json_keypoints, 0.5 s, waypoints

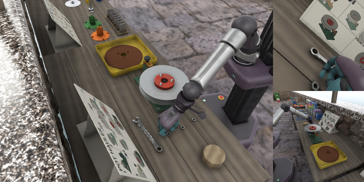R 644 362 789, 0 0 -100, 93 36 0, 16, tips 17 25 107, 17 69 108, 6 43 75, -10 40 66, -21 39 60. Base. Camera 916 873 1674, -16 -66 -73, -98 22 1
{"arm": {"points": [644.0, 361.4, 909.4, 626.8, 355.4, 789.4, 660.7, 368.3, 789.4], "thumb": [16.9, 24.9, 106.7], "index": [17.0, 69.0, 107.8], "middle": [6.3, 43.3, 74.5], "ring": [-9.8, 40.2, 66.3], "little": [-21.5, 39.0, 59.8]}, "base": [0.0, 0.0, 0.000]}

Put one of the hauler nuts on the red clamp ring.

{"arm": {"points": [642.9, 363.5, 895.8, 625.3, 357.7, 775.8, 659.7, 370.1, 775.7], "thumb": [17.0, 24.8, 106.7], "index": [17.4, 69.2, 108.0], "middle": [5.9, 44.0, 73.8], "ring": [-9.6, 40.2, 66.3], "little": [-20.9, 39.6, 59.5]}}
